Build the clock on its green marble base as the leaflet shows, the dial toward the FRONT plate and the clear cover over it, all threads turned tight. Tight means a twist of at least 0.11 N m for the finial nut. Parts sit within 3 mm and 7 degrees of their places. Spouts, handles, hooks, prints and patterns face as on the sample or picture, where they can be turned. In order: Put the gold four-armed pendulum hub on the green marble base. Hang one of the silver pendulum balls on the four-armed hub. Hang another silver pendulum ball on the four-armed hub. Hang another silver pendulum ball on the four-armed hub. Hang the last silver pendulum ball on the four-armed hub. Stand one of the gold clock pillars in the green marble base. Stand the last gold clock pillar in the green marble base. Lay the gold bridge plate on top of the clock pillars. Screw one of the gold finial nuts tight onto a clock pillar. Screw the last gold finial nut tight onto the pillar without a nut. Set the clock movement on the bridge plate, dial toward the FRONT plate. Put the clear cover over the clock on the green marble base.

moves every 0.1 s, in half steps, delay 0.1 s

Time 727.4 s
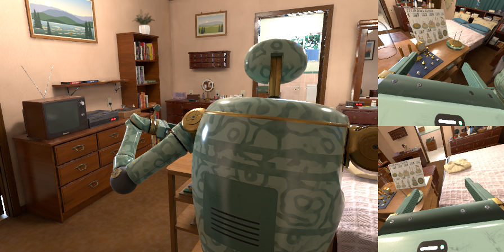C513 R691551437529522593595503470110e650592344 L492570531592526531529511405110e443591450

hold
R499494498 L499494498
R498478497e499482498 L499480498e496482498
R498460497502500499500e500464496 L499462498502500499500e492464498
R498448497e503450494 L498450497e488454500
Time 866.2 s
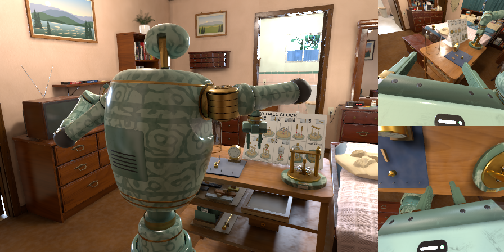C513 R574599554501600500599499488042e598523488 L416550598592526530528511405110e363571518

R401532537501462502500
R401532537500462500500
R401534537500462500500
R401534537501462502500
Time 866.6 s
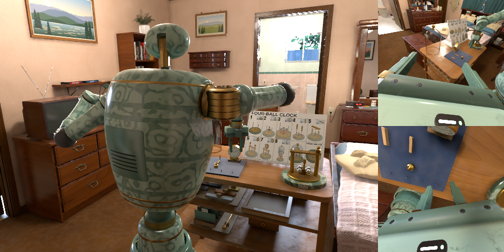C513 R554606562500600500599500516042e589528503 L416550598592526530528511405110e363571518

R411538534501466502500
R426540528502472499500
R450538518502482499500
R473530509501492502500
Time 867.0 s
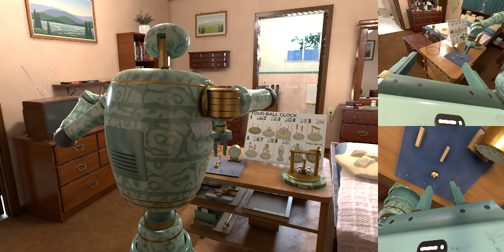C513 R535614569500600500592500539042e576533515 L416550598592526530528511405110e363571518

R491518505501498502500
hold
hold
hold
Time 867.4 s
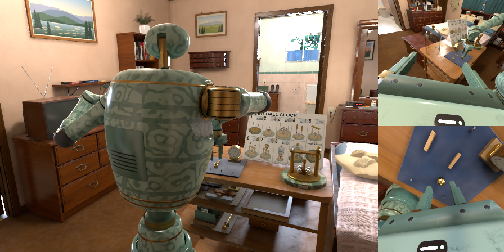C513 R532619571500600500590500543042e573537517 L416550598592526530528511405110e363571518

R501508497
R501520497
R501536497
R501546497
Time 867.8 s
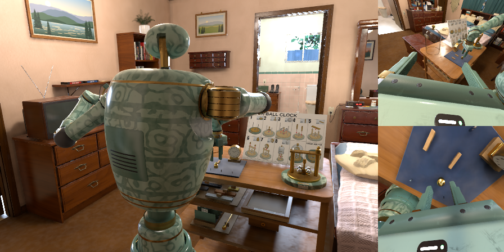C513 R532621570500600500590500543042e573538517 L416550598592526530528511405110e363571518

R501542497
R500530500
R500514500
hold
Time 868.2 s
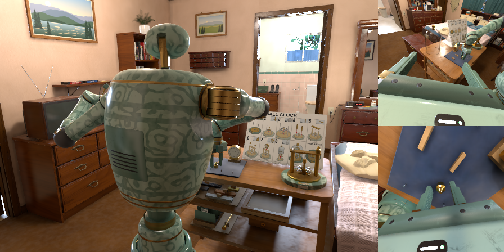C513 R532629570500600500590500543042e571543517 L416550598592526530528511405110e363571518

hold
hold
R500500500500500500460
R500500500500500500460
R500498500500500500467
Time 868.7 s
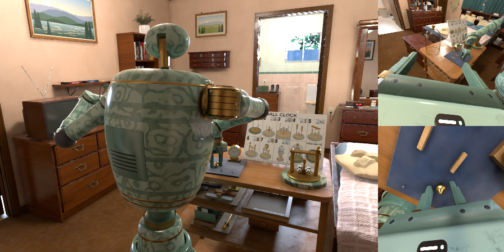C513 R532630570500600500590500543033e571544517 L416550598592526530528511405110e363571518

R500498500
R499492498
R499482498
R510464497500498500500
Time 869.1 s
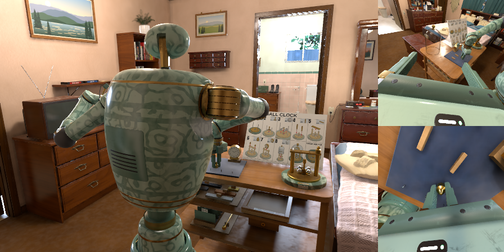C513 R532629570500600500590500543020e571543517 L416550598592526530528511405110e363571518

R529448490500494500500
R553440480500490500500
R578442470500486500500
R593450464500484500500
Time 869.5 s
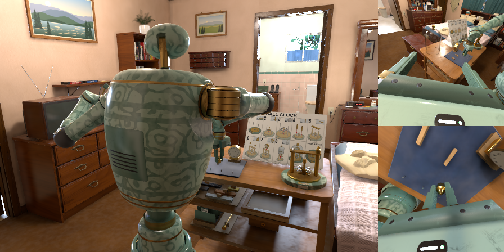C513 R537620568500600501589499546020e577536514 L416550598592526530528511405110e363571518

R600456462500482500500
R600460462500482500500
R600460462497482499500
R600460462497482499500
